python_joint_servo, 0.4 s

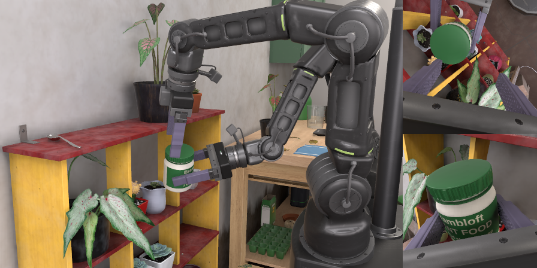R joints -69 29 -27 141 -162 50 150, 486 128 183, 84 49 -24, 54 -77 33, 79. L joints 24 -12 28 108 -3 67 -142, 448 204 285, 27 -22 -94, -55 76 -34, 92. Torso joints 527. Camera -40 1018 485, 44 -88 -19, -89 -45 1
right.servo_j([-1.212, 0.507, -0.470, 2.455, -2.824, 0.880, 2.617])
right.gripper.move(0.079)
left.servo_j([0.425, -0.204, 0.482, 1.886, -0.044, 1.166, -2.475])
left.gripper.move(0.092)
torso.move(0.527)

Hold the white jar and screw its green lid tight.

right.servo_j([-1.305, 0.391, -0.464, 2.365, -2.474, 0.748, 2.472])
right.gripper.move(0.071)
left.servo_j([0.456, -0.346, 0.320, 1.948, -0.072, 1.104, -2.648])
